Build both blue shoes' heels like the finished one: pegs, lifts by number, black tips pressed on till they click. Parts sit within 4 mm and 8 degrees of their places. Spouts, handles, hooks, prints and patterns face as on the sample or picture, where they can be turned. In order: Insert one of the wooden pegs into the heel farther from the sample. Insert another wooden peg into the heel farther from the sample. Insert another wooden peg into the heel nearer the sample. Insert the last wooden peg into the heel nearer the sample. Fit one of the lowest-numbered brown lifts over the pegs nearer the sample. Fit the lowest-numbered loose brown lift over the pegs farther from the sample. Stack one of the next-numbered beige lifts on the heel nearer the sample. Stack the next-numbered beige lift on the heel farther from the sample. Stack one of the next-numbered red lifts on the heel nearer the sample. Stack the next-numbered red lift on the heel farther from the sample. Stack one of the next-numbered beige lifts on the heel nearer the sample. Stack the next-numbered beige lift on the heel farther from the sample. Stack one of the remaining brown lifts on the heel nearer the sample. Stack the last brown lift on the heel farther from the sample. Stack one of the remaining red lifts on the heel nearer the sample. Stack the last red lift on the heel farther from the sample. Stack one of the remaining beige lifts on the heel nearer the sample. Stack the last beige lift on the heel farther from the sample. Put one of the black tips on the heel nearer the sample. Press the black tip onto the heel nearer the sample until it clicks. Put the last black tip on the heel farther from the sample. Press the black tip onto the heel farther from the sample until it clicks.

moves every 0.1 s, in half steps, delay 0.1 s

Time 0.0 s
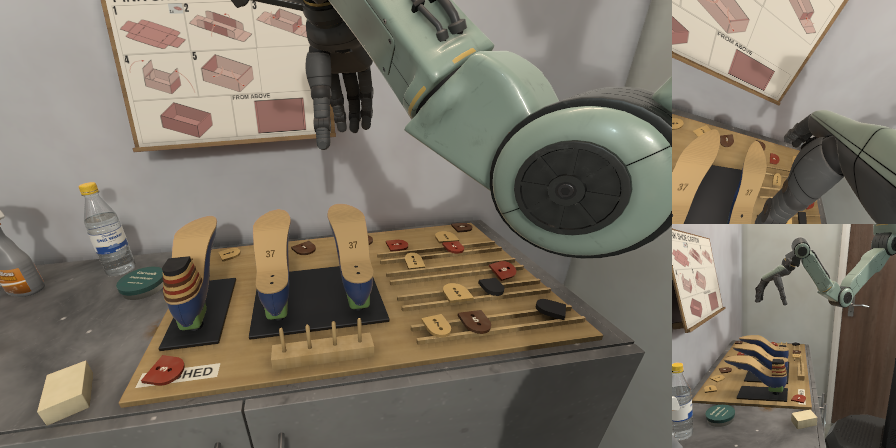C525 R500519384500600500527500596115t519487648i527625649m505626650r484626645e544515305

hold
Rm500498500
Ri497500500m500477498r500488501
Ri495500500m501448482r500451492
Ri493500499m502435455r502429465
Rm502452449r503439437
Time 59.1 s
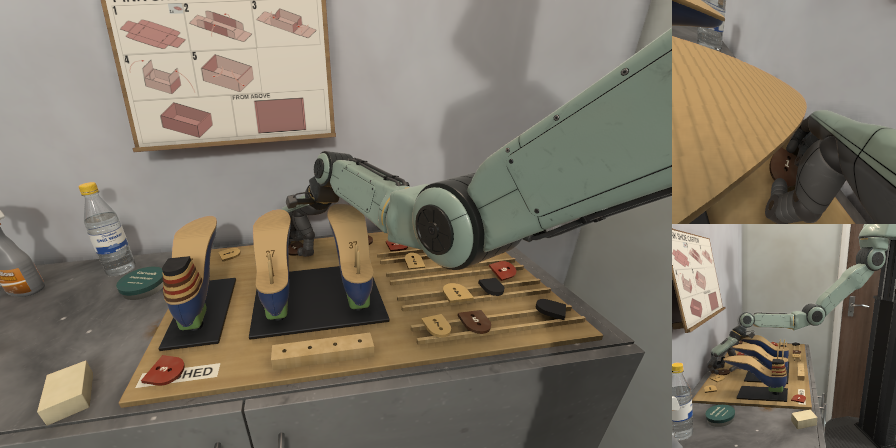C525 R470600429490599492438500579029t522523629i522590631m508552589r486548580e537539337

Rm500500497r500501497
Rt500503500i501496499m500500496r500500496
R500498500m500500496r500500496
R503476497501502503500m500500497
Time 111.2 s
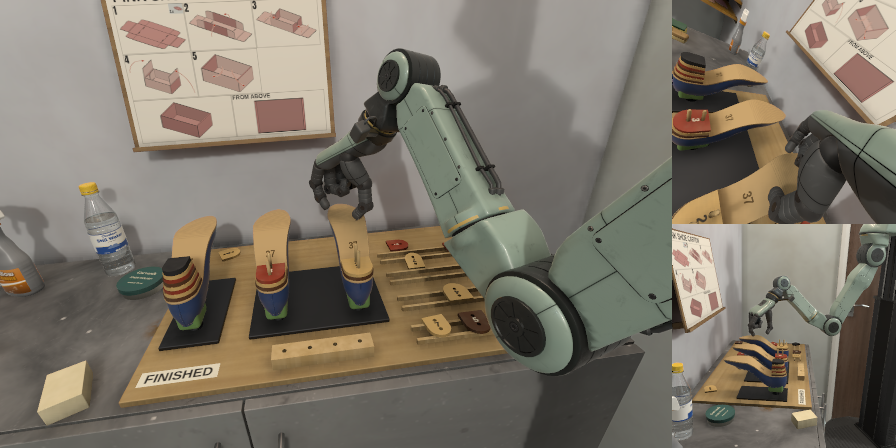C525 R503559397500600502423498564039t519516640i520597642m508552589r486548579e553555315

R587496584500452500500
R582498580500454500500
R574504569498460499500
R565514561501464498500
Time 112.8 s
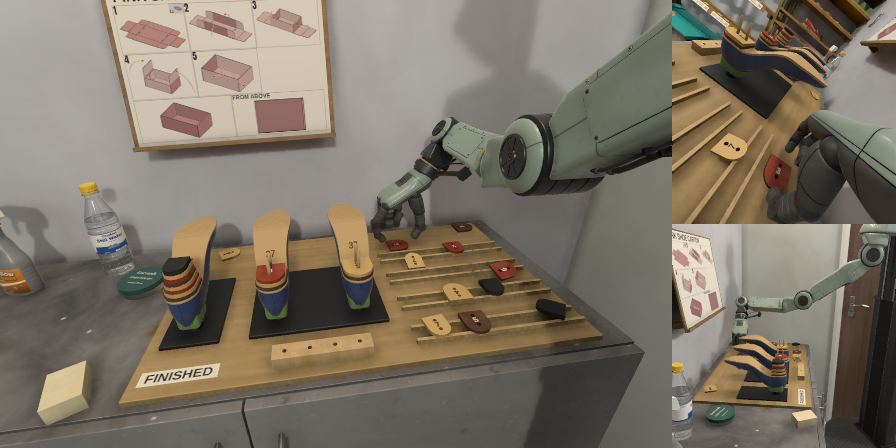C525 R535594428500600499401500487041t520515641i520597642m508552589r486548580e568525352

hold
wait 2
R500502500t500501499i500499499
R499520502t501504493i501496494
R497538501502502501500t501505491i501495492e498486508
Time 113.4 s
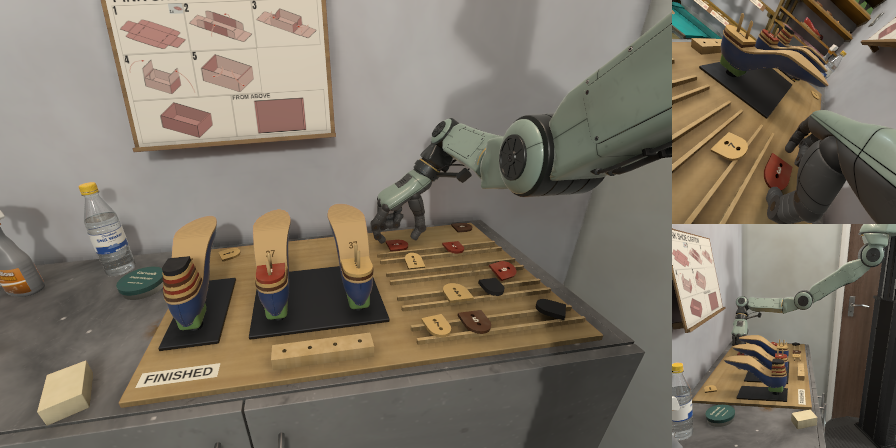C525 R535594428500600500401500487040t520515641i520597642m508552589r486548580e568526352

R497534501t501505492i501496492e500488504
R500520500t501505494i501496494
Rt501504496i501495496
Ri501495498
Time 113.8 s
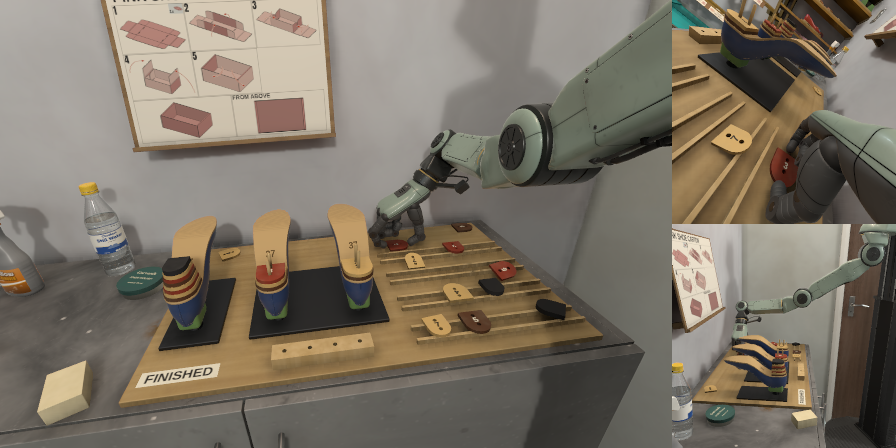C525 R535600429500600500401500488031t521522631i521591632m508552589r486548580e568523354

Rt500501500i500499499
Rt499500503i500498500m500500499r500500499
Rt499501502m500500497r500501497
Rt500503499i500496499m500500496r500500497
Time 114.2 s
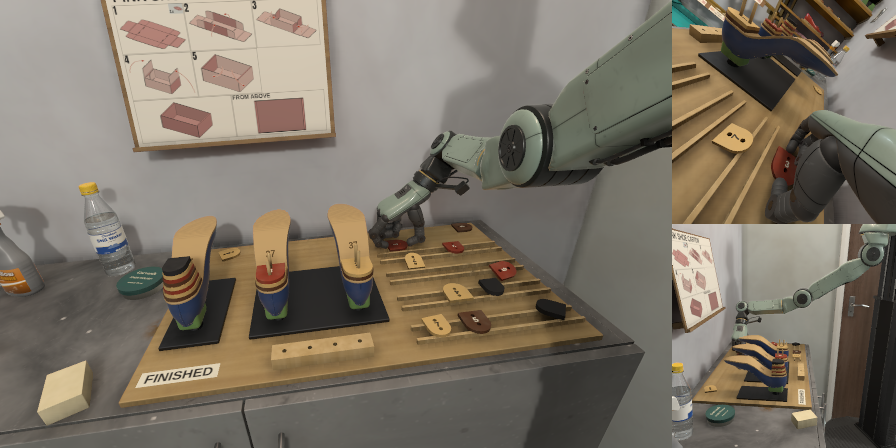C525 R535600428500600501401500488028t521524630i522589630m508552589r486548580e568523354

R500500500t501503497m500500496r500500497
R500486500500508500500t501503497m500500497r500501497
R498468499500516500500
R498458495500518500500t501505499i501494499m500500498r500501498
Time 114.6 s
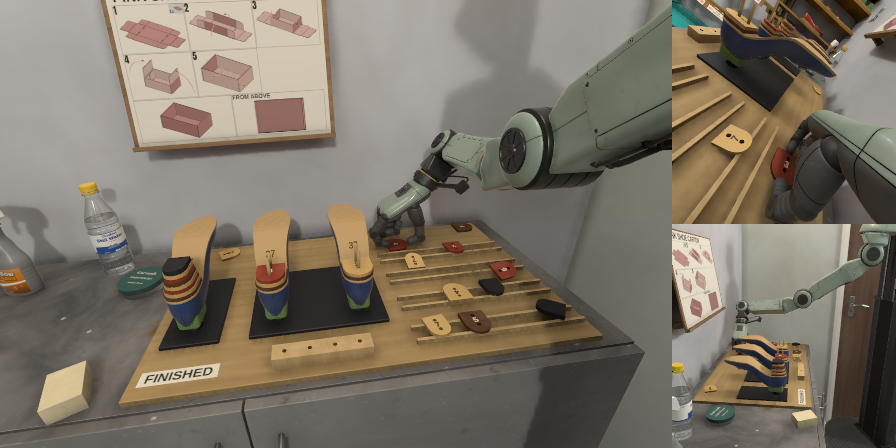C525 R535599429500600501400500490027t522524629i522588630m508553585r486549576e568525352

R497452492500520500500t500505499m500500498r500500498
R496450489500524500500
R494448489499526502500t500507498i501492498m500500497r500501497
R492448488497528501500
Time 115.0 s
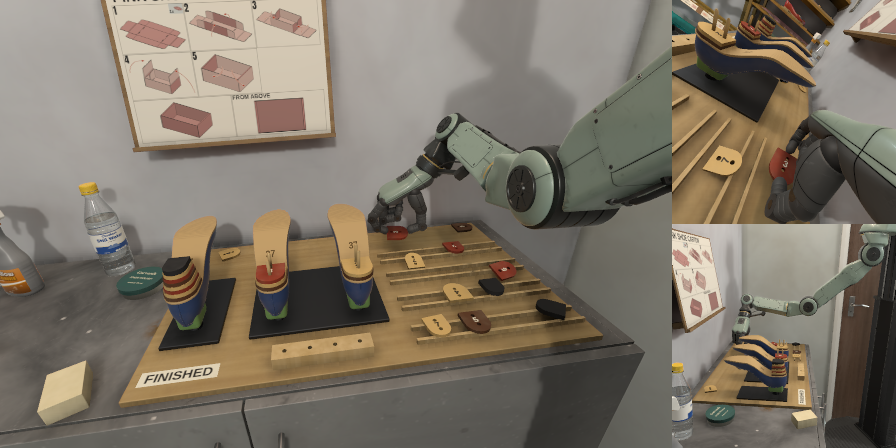C525 R534589427500600501400500506027t522524629i522588631m508553582r486549573e568535344

R490446482498530499500t500509497i501491497m500501497r500501497
R487446472500530500500
R483446466500532500500t500510497i502490496m500501497r500501498
R480446462500534500500
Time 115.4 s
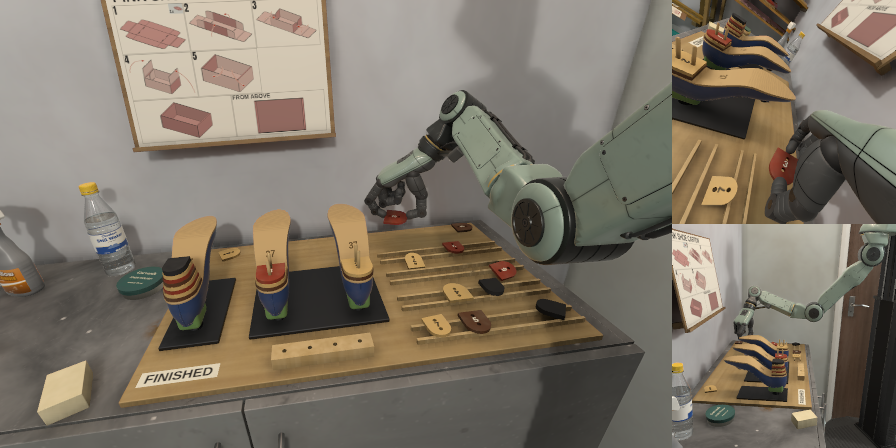C525 R532577423500600501404500529027t522524629i522588631m508553579r486551570e567542336

R475452453499536502500
R471458443497538501500
R467462434498542499500
R461470423500546500500m500500499r500500499
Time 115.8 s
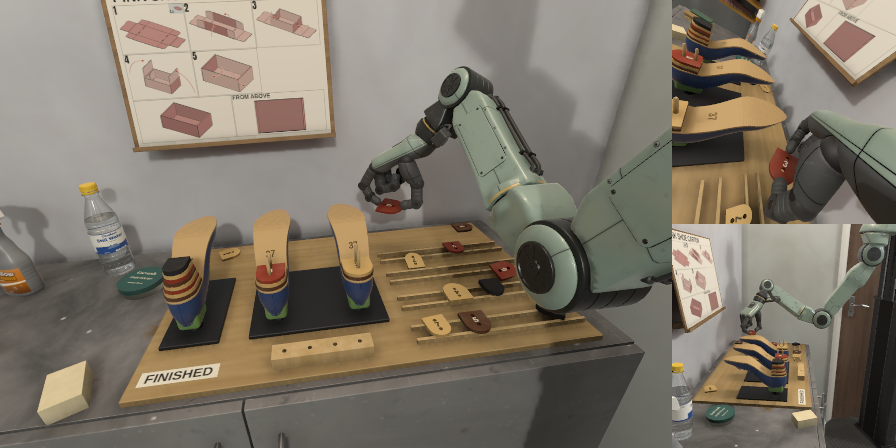C525 R527566412500600501416499554027t522524629i523588631m508554577r486552569e565550325

R457478412500548500500
R454484404498552499500
R451490400498554499500
R451496405497552501500
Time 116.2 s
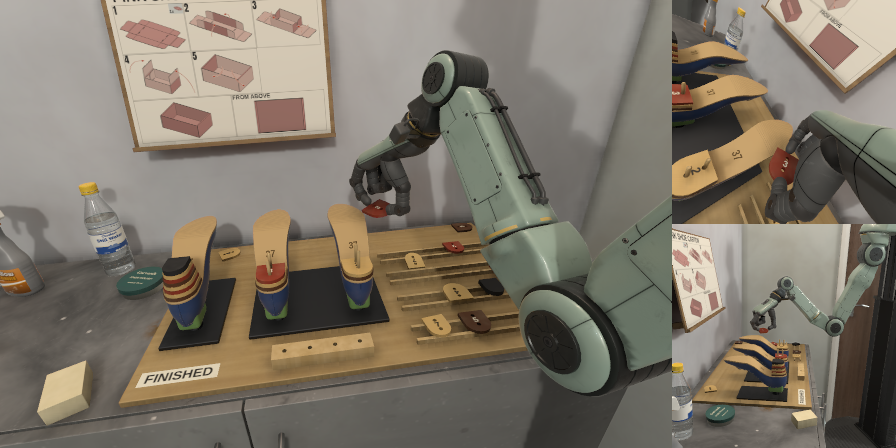C525 R518560393500600501442499582027t522524629i523588631m508554576r486551568e559558308

R456502414497548501500
R464510430498540499500
R472518445498530499500
R481522465498520499500
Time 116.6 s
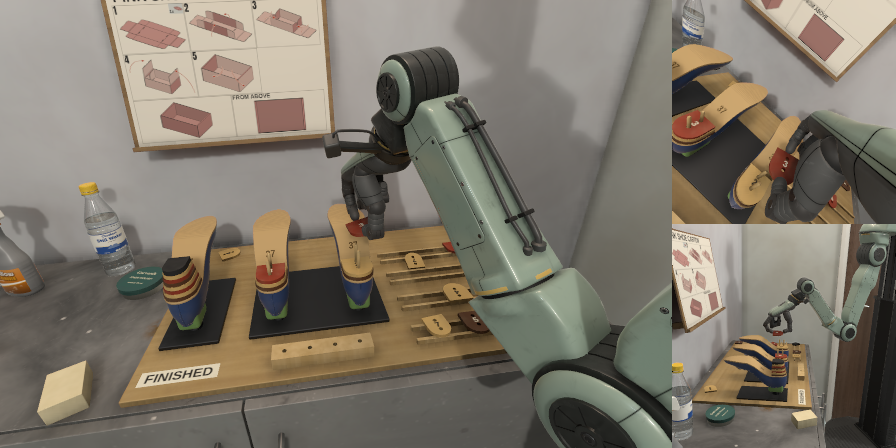C525 R509560374499600501476499597027t522524629i523588631m508554576r486551568e556562293

R490520482498510499500
R496514494
hold
hold
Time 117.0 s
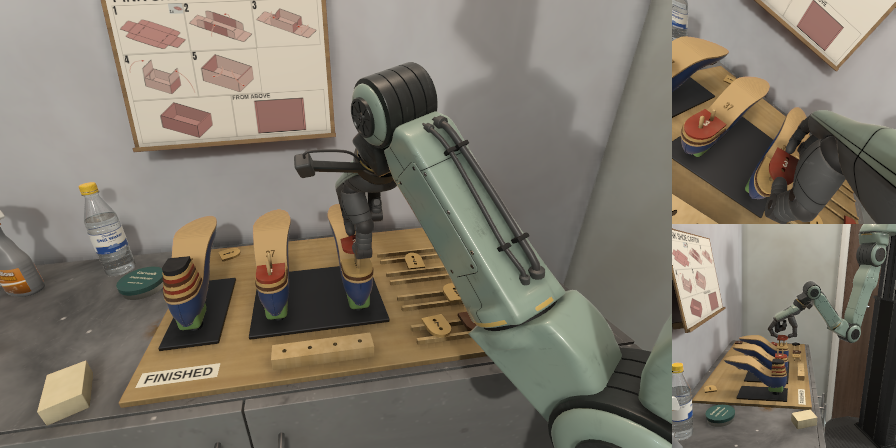C525 R506564369500600500486500599027t522524629i523588631m508554576r486551568e556563289

hold
hold
R502502501500498504500
R504502502500496513500
R508502502501494522500
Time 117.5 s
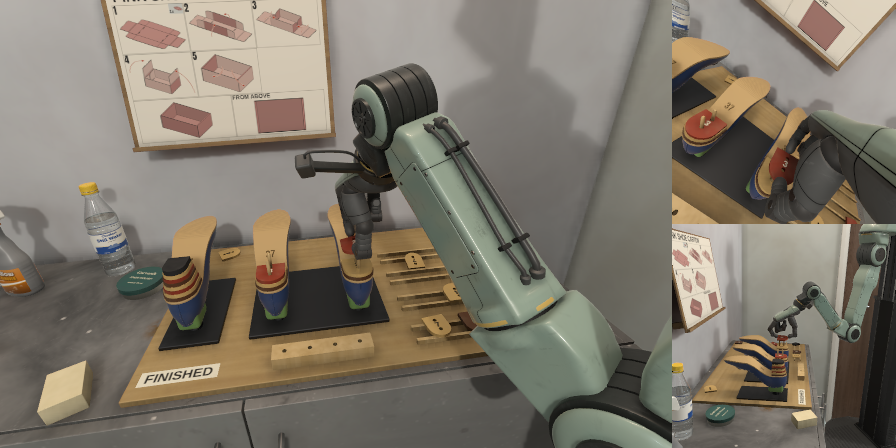C525 R506565369498600500485500599027t522524629i523588631m508554576r486551568e557563289

R508504502501492527500
R506504501500492524500
R503506499
R500510500
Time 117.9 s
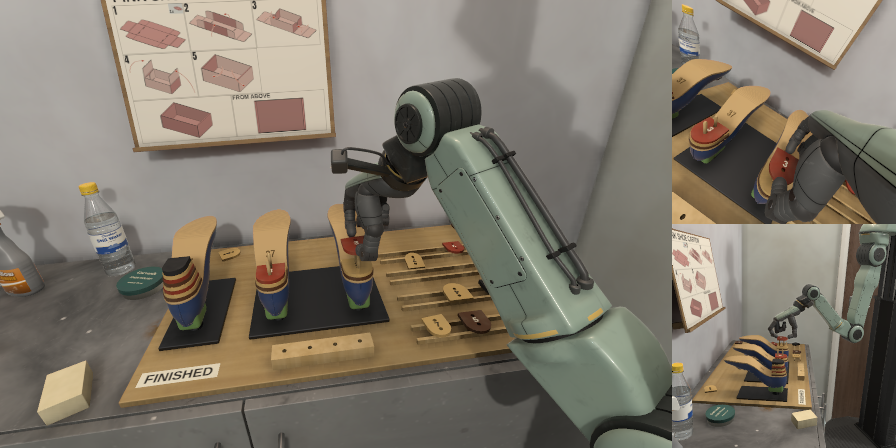C525 R507565370481598499479497598027t522524629i523588631m508554576r486551568e563565284

R500512500
R500512500502502501500
R500512500
R500512500500502500500
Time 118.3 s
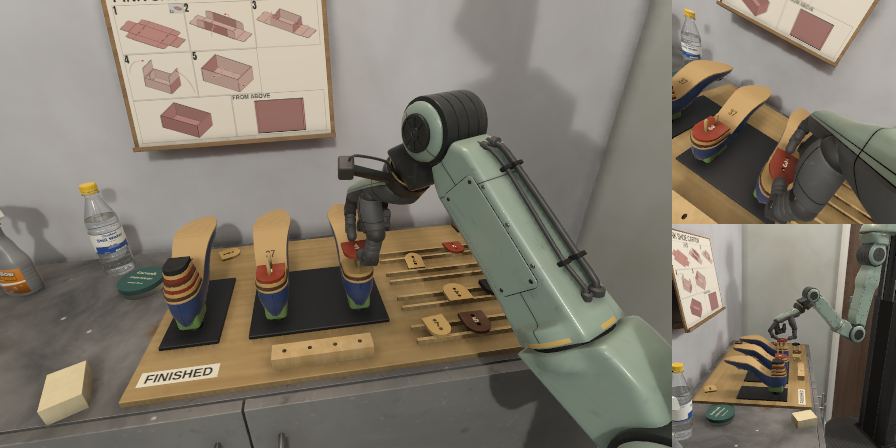C525 R507568370480598500480496598027t522524629i523588631m508554576r486551568e564565282

R500512500
R498510499500502500500
R498510499
R500512500
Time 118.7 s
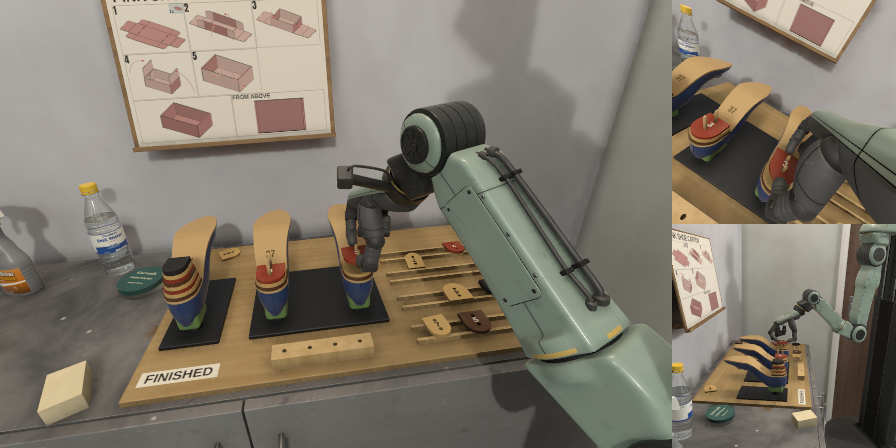C525 R507570370480598500481496598027t522524629i523588631m508554576r486551568e565565280

R500512500500502500500
R500510500
R498510499500502500500
R500508500
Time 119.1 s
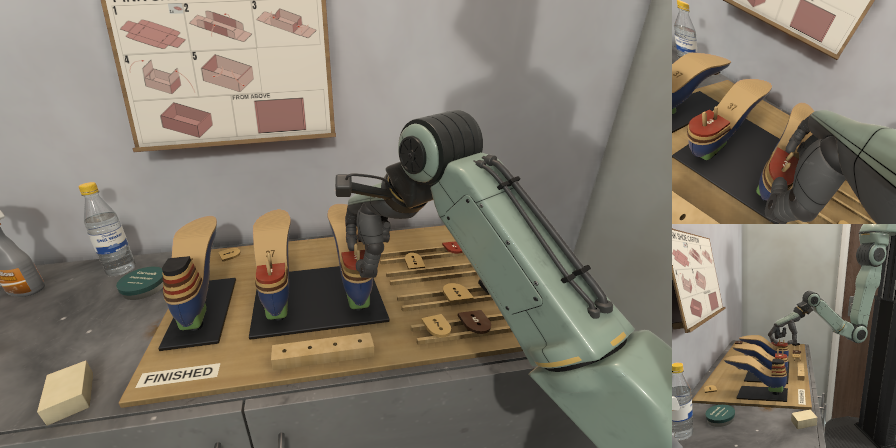C525 R507573369480598500482496598027t522524629i523588631m508554576r486551568e566565279

hold
hold
R498498499t501508498i501491497
R500496500t500503499i500496499
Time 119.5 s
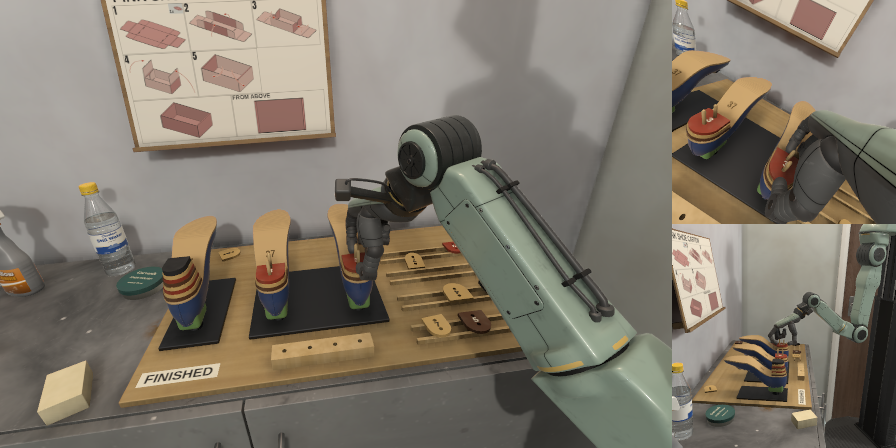C525 R507574369480598500483496598027t522524629i523588631m508554576r486551568e566565278

R500488500t500499500i500501500
R500478500
R494464504
R487454509t499497501i499503501m500499503r500499503
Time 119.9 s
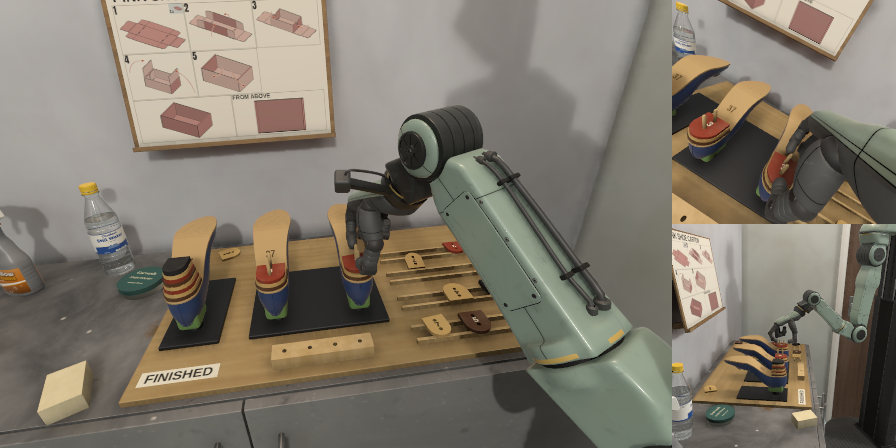C525 R506570369480598500483496598028t522524629i523588631m508554576r486551568e565565280

R467460524498496499500t497495506i498506506m500500507r500499506
R447472539497492501500t497495507i498505507m500500507r500499506
R429478553499490502500t497497505i498504506m500500507r500499507
R416478563499490502500t498499503m500499506r500499506
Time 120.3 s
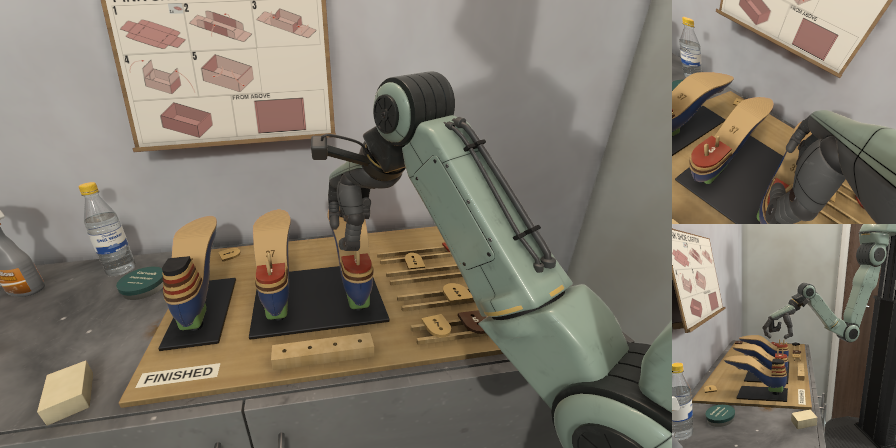C525 R498562376479598499479497598036t519519635i521594637m508553583r486550574e558563290

R410478566499490502500i500500501m500499506r500498505
R411478565499490502500
R420480560499490502500t502499500
R430482551501490503500t502499500
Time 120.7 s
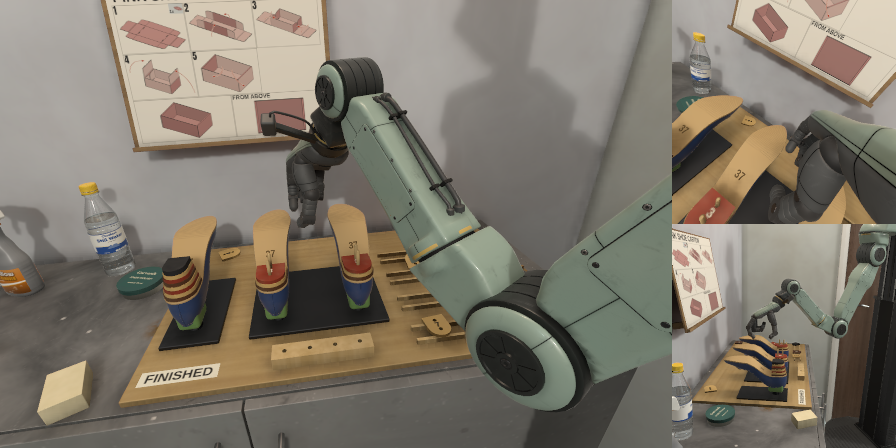C525 R478557390479598495471498596036t518518637i520595639m508552589r486548579e545555307

R443484542501492503500
R456488533501496503500
R469492523501498503500
R481496513
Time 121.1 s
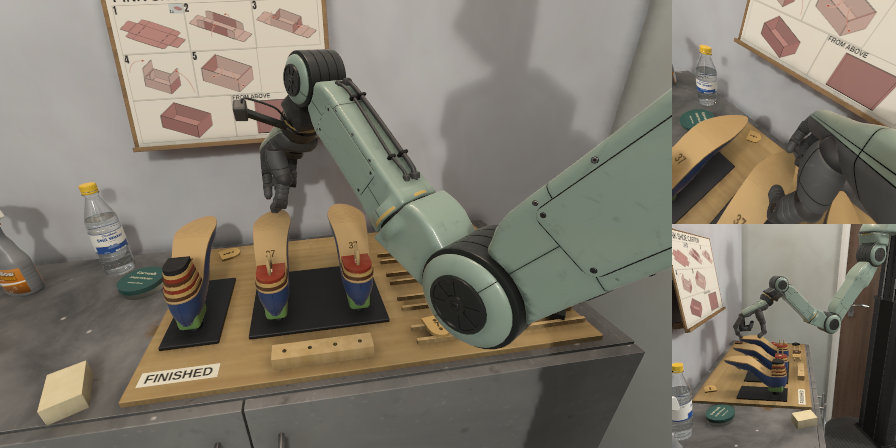C525 R466554399479597494466499594037t520517637i520595639m508552589r486548580e536548317

R492498507
R499500502
hold
hold
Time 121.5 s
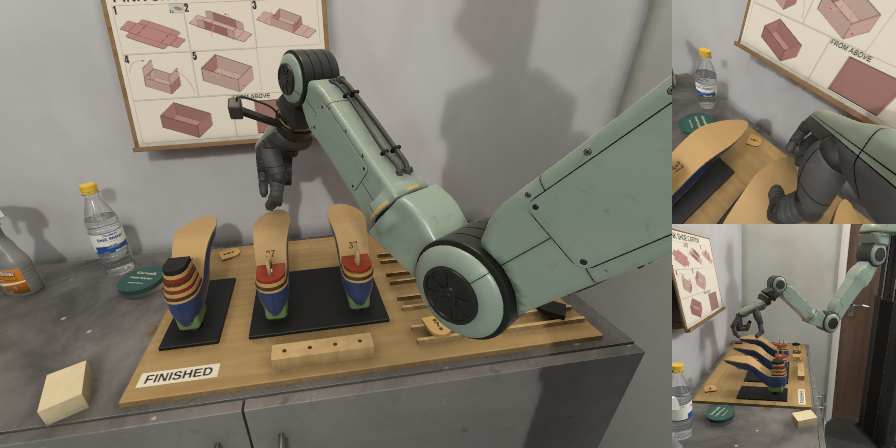C525 R464554400478597494466498594037t520517637i520595639m508552589r486548580e535546319

R500500500
hold
R500498500e497508505
R500498500500498500500e494512508
Re493514510
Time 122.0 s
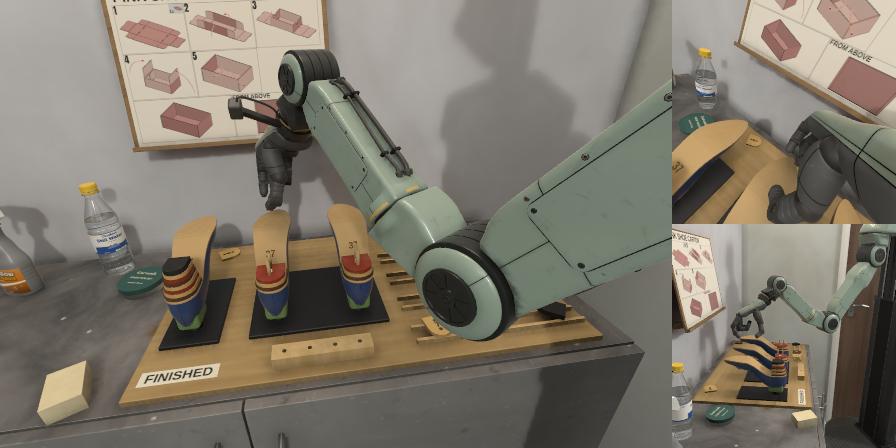C525 R464554400478597494466498594037t520517637i520595639m508552589r486548580e535547319

Re493516510
Re491518511
Re490520513
Re489522515
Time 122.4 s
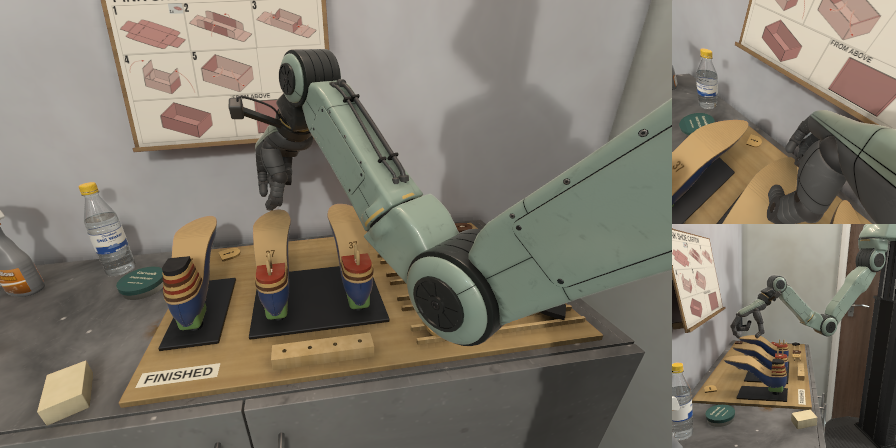C525 R464554400478597494465498594037t520517637i520595639m508552589r486548580e533551321

Re488522516
Re488522516
Re488522516
Re488520516
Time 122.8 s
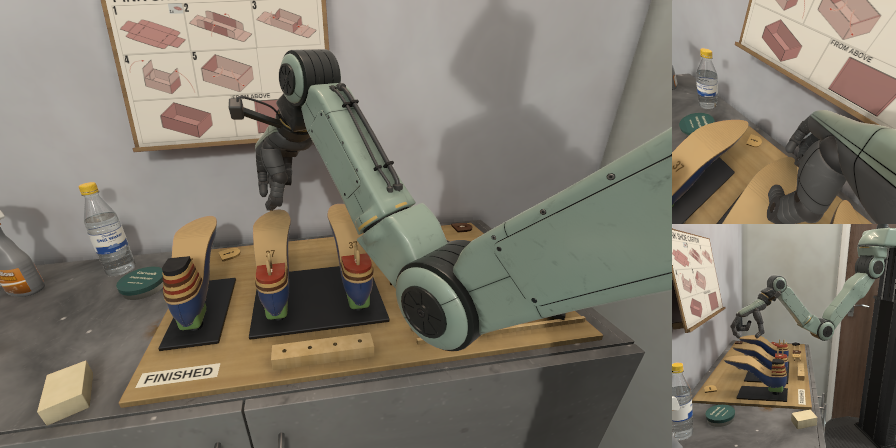C525 R464554400478597494465498594037t520517637i520595639m508552589r486548580e531556324

Re488520516
Re488520516
Re488520516
Re488518516
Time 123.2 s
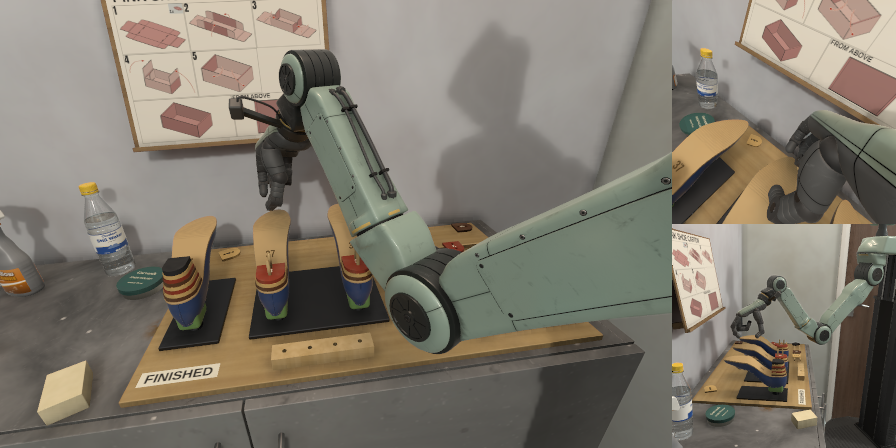C525 R464554400478597494465498594037t520517637i520595639m508552589r486548580e528560328

Re488518516
Re488518516
Re490514513
R500500500e493510510
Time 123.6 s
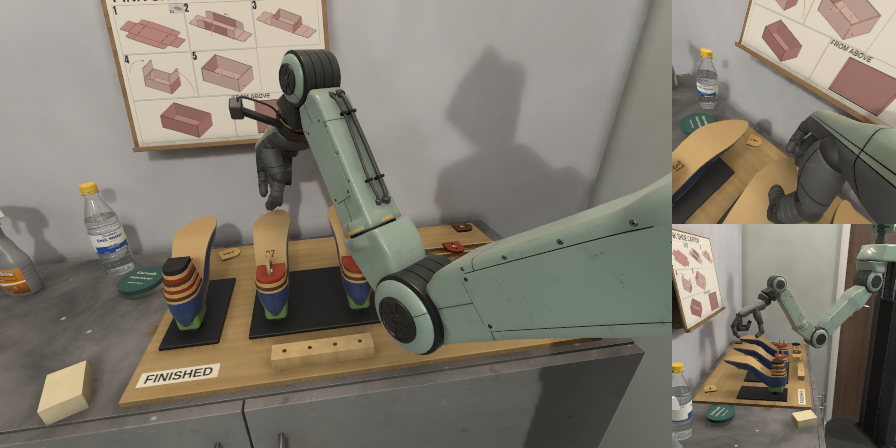C525 R464554400478597494465498594037t520517637i520595639m508552589r486548580e526565331

Re495508506
R500502500
Re497504503
hold
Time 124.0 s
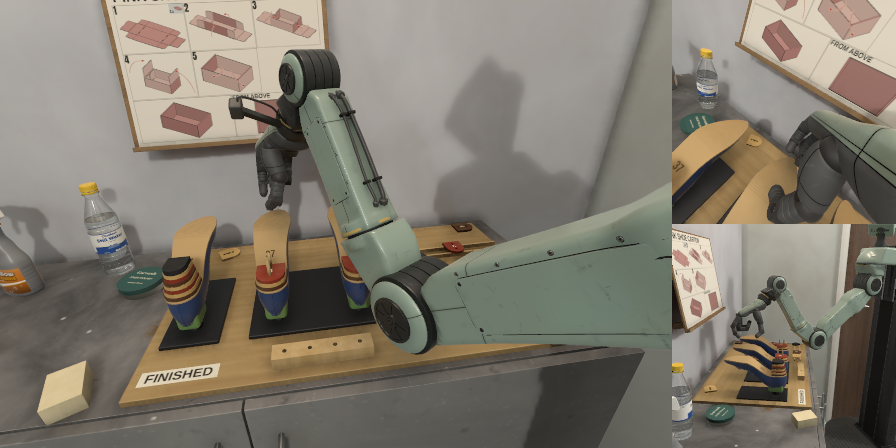C525 R464554400478597494465498594037t520517637i520595639m508552589r486548580e524566333

hold
hold
hold
R490494507
R476490518499500502500
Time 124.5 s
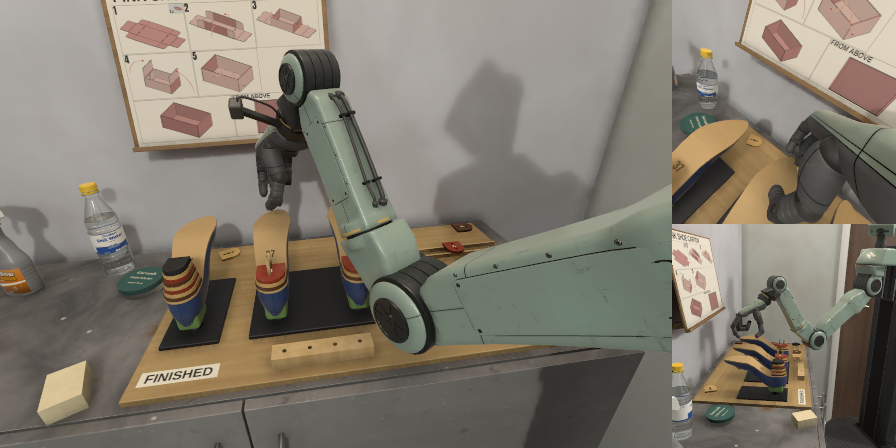C525 R464554400478597494465498594037t520517637i520595639m508552589r486548580e524567333

R454510534497496501500
R437538546499492502500
R429558553499492502500
R429564553499490502500
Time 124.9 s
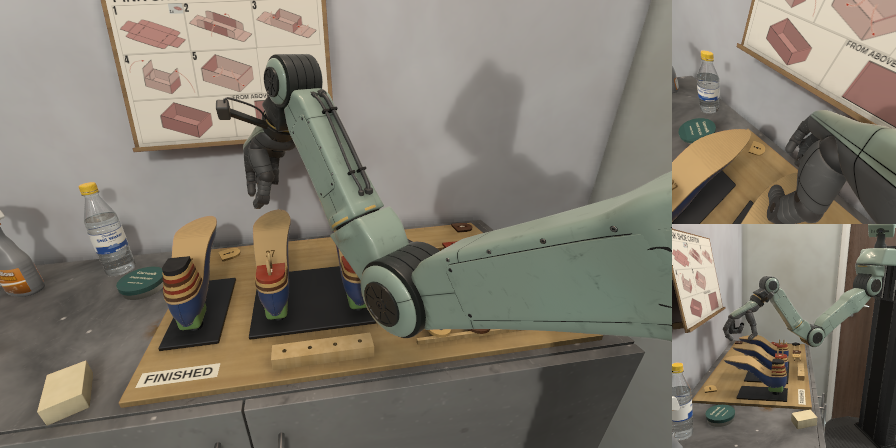C525 R455557407478597492462499593037t520517637i520595639m508552589r486548580e521562336

R434562549501490503500
R440558545503494503500
R443556542501494503500
R452554537501494503500
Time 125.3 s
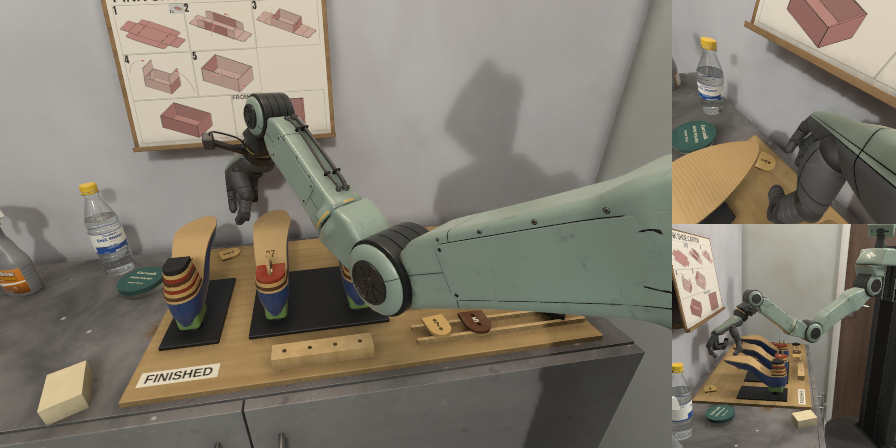C525 R440570418478597489456500590037t520517637i520595639m508552589r486548580e517555339

R461554533501494503500
R465556528501494503500
R472556522503496503500
R480560515503496503500
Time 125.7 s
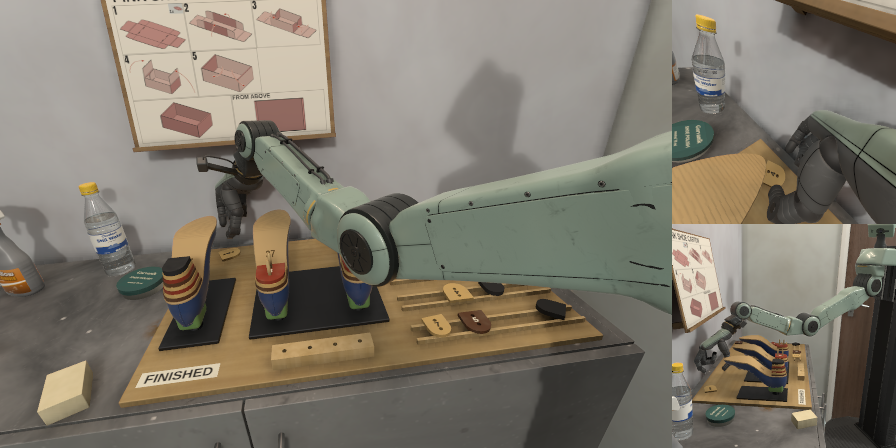C525 R431582425478597486451501587037t520517637i520595639m508552589r486548580e514546343

R487550509502498501500
R496534505
R499516502
hold
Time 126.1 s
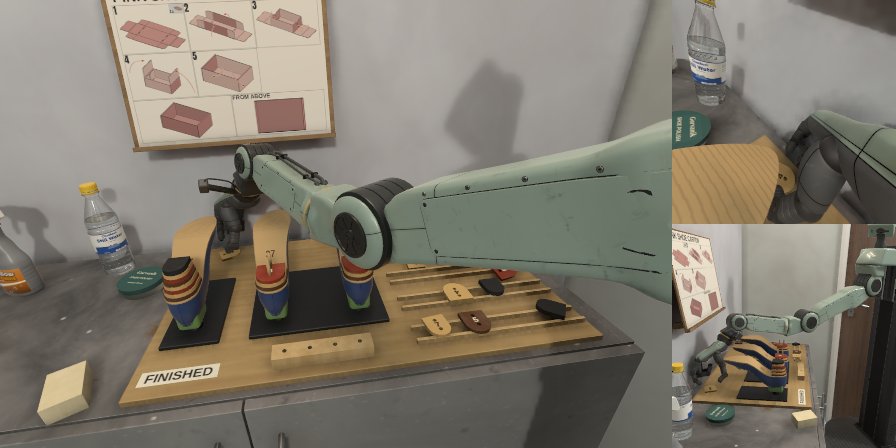C525 R427592427478597486449501586037t520517637i520595639m508552589r486548580e513542344

hold
hold
hold
R500524500t501503495i501498495
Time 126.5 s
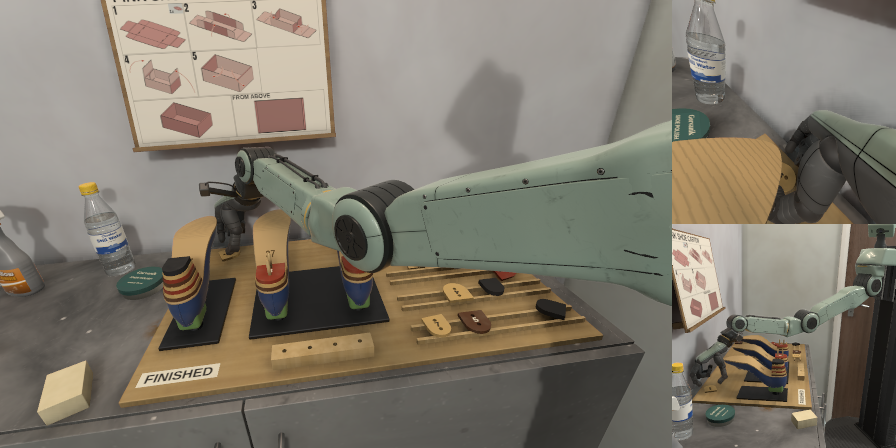C525 R427593427478597487449500586037t520517637i520595639m508552589r486548580e513543344

R500544500t502505492i501495492
R500536500t502505492
R500518500t501504496i501496496
R500506500t501504499i501496499
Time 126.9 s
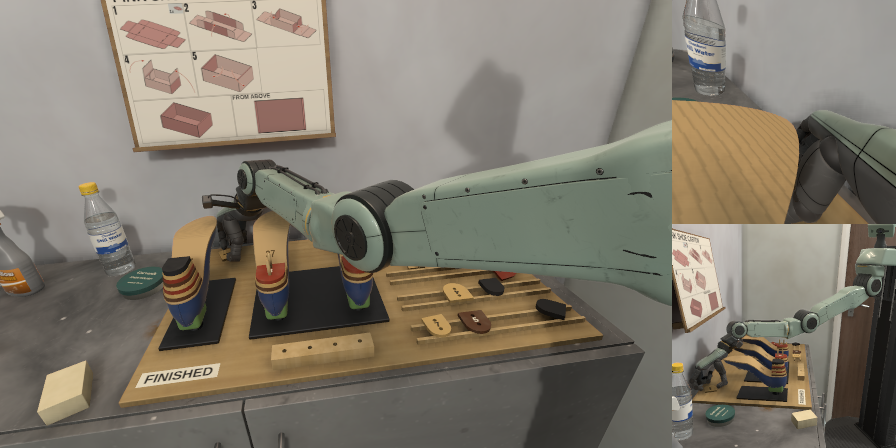C525 R427600427478597487449500586030t522522629i522590631m508552589r486548580e513543344

Ri501496500
Ri501495500
Rt500502500i500495500
Rt500501499i500499499
Rt500504499i500497499m500500498r500501498
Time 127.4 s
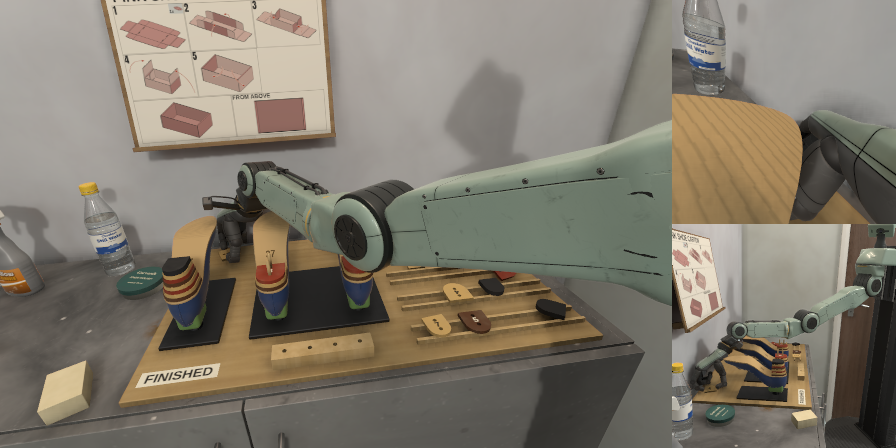C525 R427601427478597487449500586024t522525629i523585631m508552589r486548580e513543344

R500498500m500500497r500500497
R502476501t500505499i500496499m500500496r500500496
R504448502502500501500i501495499m500500496r500500497
R505426503t500506498i501494498m500500496r500501497
